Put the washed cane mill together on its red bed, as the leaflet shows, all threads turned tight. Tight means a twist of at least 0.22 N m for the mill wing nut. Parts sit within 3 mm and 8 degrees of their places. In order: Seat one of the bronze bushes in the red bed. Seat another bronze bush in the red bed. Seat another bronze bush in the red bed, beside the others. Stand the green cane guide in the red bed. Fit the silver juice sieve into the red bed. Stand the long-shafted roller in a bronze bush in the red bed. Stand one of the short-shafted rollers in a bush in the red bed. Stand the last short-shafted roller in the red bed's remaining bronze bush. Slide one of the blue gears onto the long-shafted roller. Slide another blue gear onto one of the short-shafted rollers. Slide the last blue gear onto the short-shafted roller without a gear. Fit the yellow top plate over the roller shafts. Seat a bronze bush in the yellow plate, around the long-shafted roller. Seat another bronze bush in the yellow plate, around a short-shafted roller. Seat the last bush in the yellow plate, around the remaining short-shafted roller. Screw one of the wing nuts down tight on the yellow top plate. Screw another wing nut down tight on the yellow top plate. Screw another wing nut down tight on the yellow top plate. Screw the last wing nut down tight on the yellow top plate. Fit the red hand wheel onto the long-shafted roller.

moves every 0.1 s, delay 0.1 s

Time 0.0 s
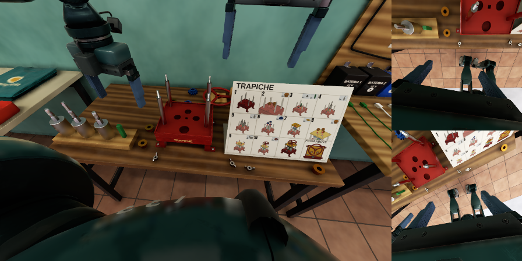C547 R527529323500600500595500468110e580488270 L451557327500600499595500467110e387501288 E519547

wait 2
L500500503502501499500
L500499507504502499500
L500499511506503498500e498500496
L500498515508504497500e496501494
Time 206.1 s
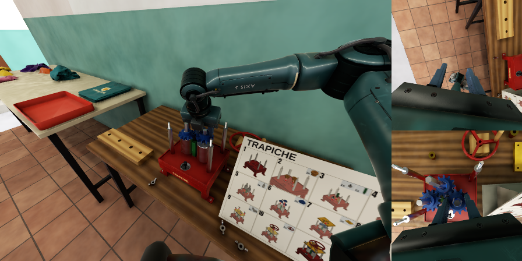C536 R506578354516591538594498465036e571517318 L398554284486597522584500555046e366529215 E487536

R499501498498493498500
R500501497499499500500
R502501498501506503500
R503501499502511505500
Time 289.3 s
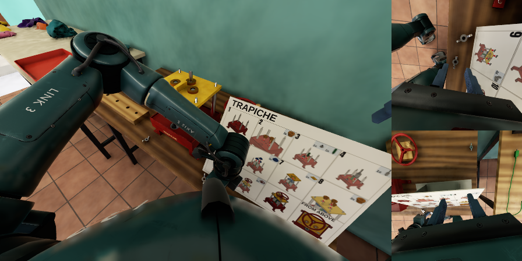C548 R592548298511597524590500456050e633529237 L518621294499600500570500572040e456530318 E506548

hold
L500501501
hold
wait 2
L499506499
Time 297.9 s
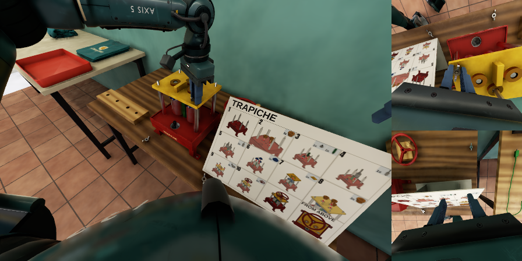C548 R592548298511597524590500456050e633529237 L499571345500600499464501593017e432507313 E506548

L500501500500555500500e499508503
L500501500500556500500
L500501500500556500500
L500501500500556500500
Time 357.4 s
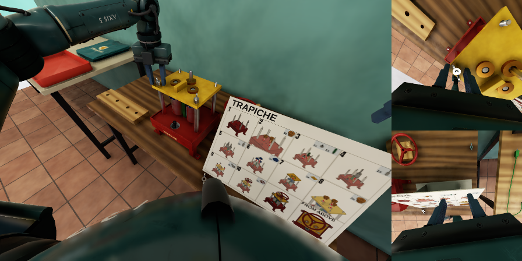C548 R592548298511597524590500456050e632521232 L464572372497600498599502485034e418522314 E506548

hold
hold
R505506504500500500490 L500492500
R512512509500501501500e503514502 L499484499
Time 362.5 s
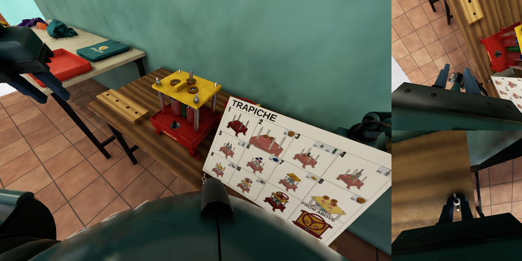C548 R647633339510598514582500443017e625543267 L422548316494597525597500524034e369528264 E506548

R494470501500499500500e506492490
R487463504e507489488
R476462506500497501500e503484492
R465465508500496501500e501483497
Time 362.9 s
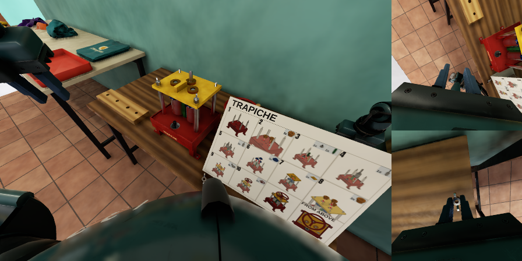C548 R644621340510598515583500444017e627539262 L422548316494597525597500524034e369528264 E506548

R458471510499496500500e498487503
R454475512499495500500
R452478512500495501500
R452477512500495501500
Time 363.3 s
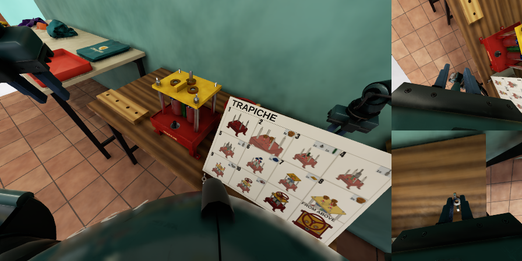C548 R627607344509598515586500449017e627532263 L422548316494597525597500524034e369528264 E506548

R452477512500494500500
R453477512500495500500
R453477511500495501500
R453477511500495501500e485484519
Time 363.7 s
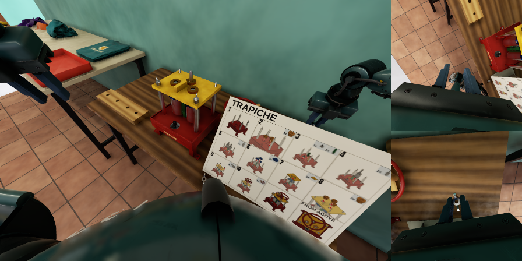C548 R606597348508598516590500456017e623528269 L422548316494597525597500524034e369528264 E506548

R453477512500495500500e483484520
R452477512500494500500e481487522
R452477512500494501500e479488522
R453477512500495501500
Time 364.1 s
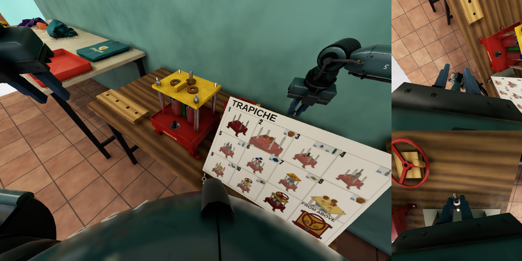C548 R586588353506598516593500464017e616522277 L422548316494597525597500524034e369528264 E506548

R453477512500495500500
R453477511500495500500
R454477511500495500500
R453477512501495500500
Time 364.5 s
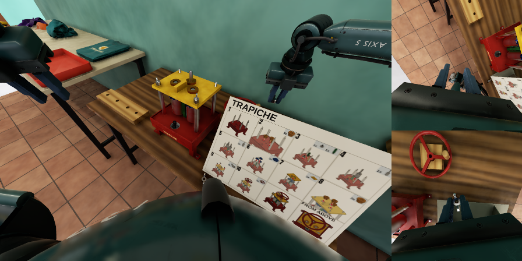C548 R565577358505599516596500471017e605517287 L422548316494597525597500524034e369528264 E506548

R453477512501495500500
R452476512500495501500e463487517
R452476512500495500500
R453477511501494500500
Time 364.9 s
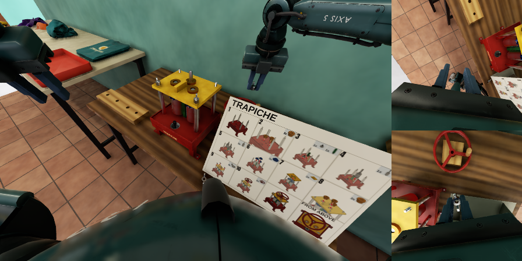C548 R545567363503599517598501478017e591512295 L422548316494597525597500524034e369528264 E506548

R454478511501495500500
R458479511501495500500
R464483509501496500500
R473489506500497500500
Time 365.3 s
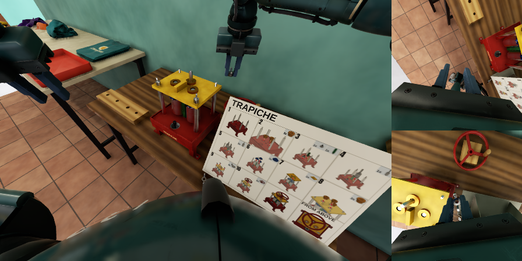C548 R525558367502598517599501486017e573509300 L422548316494597525597500524034e369528264 E506548

R483500505
R491510503501499500500
R497512501
R499509500
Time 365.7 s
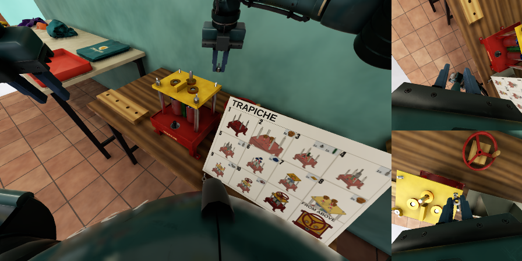C548 R516557369501598518599500489017e564510302 L422548316494597525597500524034e369528264 E506548

R500505500
R500503500
hold
hold
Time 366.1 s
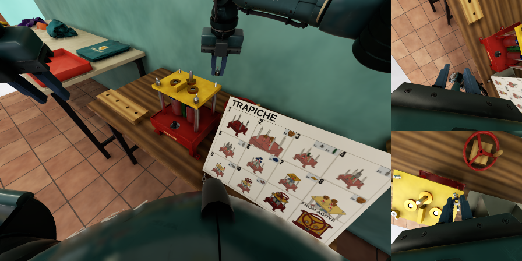C548 R516560369501598518599501489017e565511302 L422548316494597525597500524034e369528264 E506548

hold
R500506500499500500500
R500512500
R500515501
R500514501500500499500
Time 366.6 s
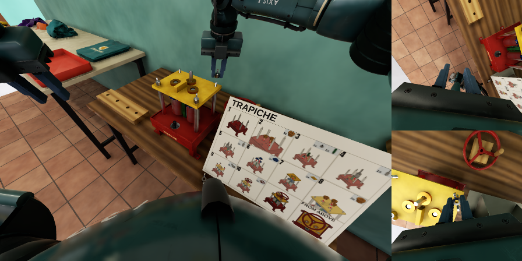C548 R516562369501598517599501489017e565513303 L422548316494597525597500524034e369528264 E506548

R500512500
R499508500
R500504500
hold
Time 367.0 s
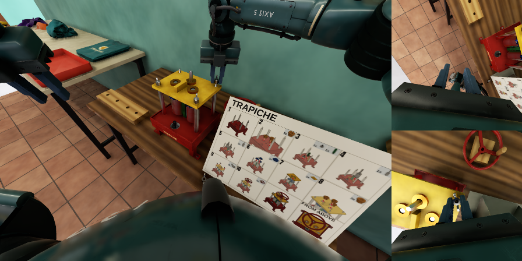C548 R516567369502598517599500489017e565515304 L422548316494597525597500524034e369528264 E506548

hold
hold
R500504500
R500508500
R500507500
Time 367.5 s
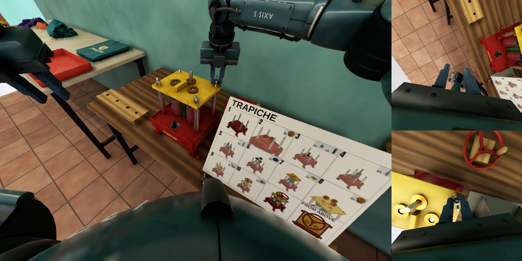C548 R516568369502598517599500489017e565515304 L422548316494597525597500524034e369528264 E506548

hold
hold
R500502500500500500535
hold
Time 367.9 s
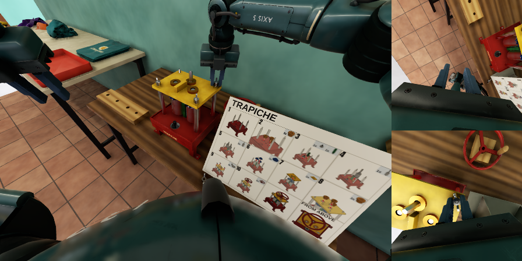C548 R516570369502598517599500489017e565516304 L422548316494597525597500524034e369528264 E506548

hold
hold
hold
hold
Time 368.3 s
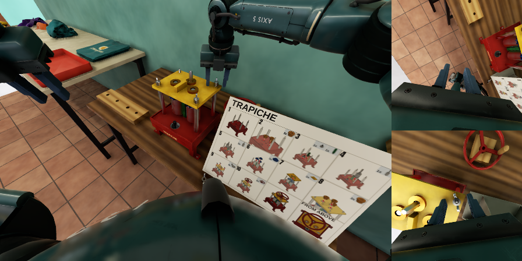C548 R516570369502598517599500489052e566516304 L422548316494597525597500524034e369528264 E506548

R500500500498500500500
R500499500496500501500
R499499500493500501500
R500499500491500501500
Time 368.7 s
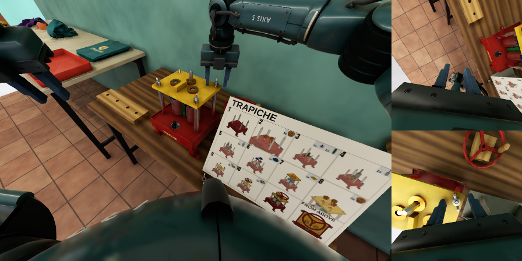C548 R516570369501599513599500489052e564517304 L422548316494597525597500524034e369528264 E506548

R500499500491500501500
R500499500492500501500
R499500499495499501500
R500502499498497500500
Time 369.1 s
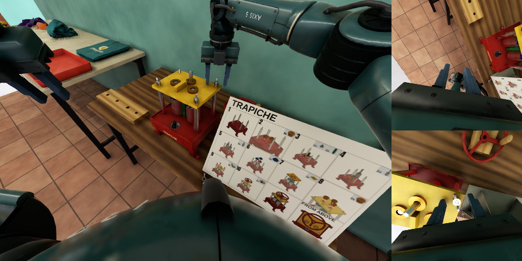C548 R516569369500600501599500489052e557520305 L422548316494597525597500524034e369528264 E506548

R500502500500497500500
hold
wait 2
R501500500500500500460
R500500500500500500460
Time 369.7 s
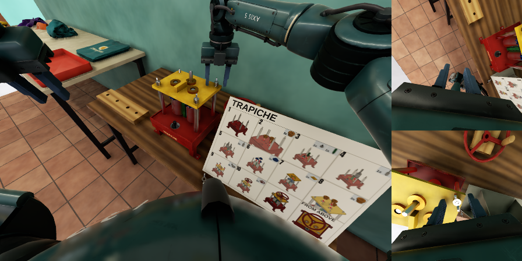C548 R516570369500600500600500492052e556520306 L422548316494597525597500524034e369528264 E506548

R500500500500500500460
R500500500500500500465
hold
hold
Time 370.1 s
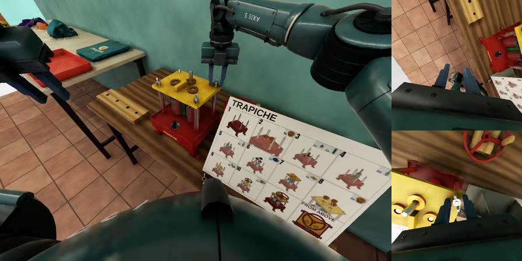C548 R516570369500600500600500492024e556520306 L422548316494597525597500524034e369528264 E506548

hold
hold
R500500500500512500500
R500500500500534500500
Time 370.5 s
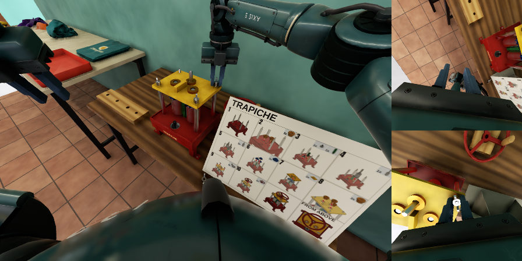C548 R516570369500600500600500492017e556520306 L422548316494597525597500524034e369528264 E506548

R500500500500549500500
R500500500500554500500
R500500500500556500500e499494498
R500500500500556500500
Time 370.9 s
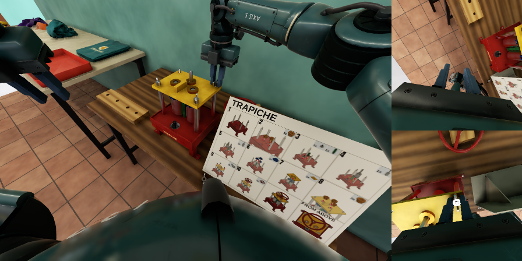C548 R516570369500600500576500435017e556520306 L422548316494597525597500524034e369528264 E506548

R500500500501555500500
R500500500501555500500
R500500500500555500500
R500500501500556500500
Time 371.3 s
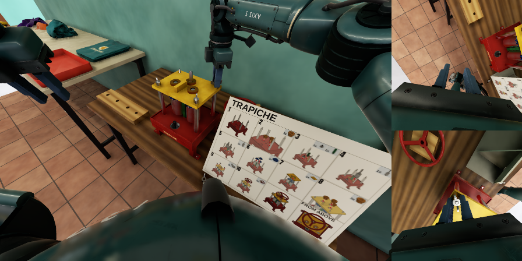C548 R516570369500600501504501400017e556518305 L422548316494597525597500524034e369528264 E506548

R500500501501555500500
R500500501501555500500
R500500501501556500500
R500500501501555500500
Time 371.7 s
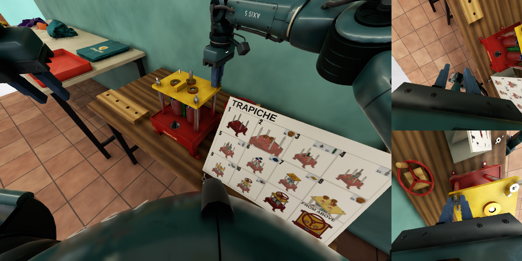C548 R516570369500600500429500429017e555517305 L422548316494597525597500524034e369528264 E506548

R500500501501555500500
R500500501501555500500e497494498
R500500501501555500500
R500499501501555500500
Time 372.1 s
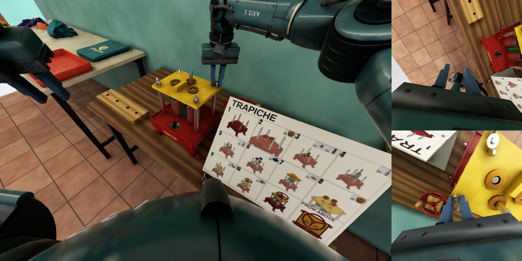C548 R516570369500600500400500504017e555515304 L422548316494597525597500524034e369528264 E506548

R500499501501556500500
R500499501501556500500
R500499501500555500500
R500499501500555500500
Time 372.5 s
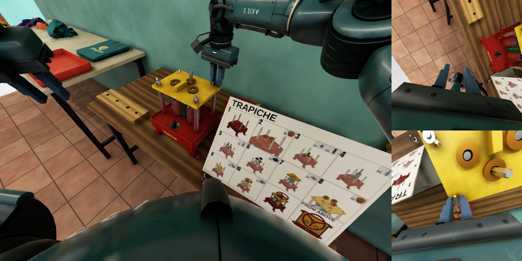C548 R516570369501600501435500576017e554514304 L422548316494597525597500524034e369528264 E506548

R500499501501555500500
R500499501501555500500
R500499501501555500500
R500499501501555500500
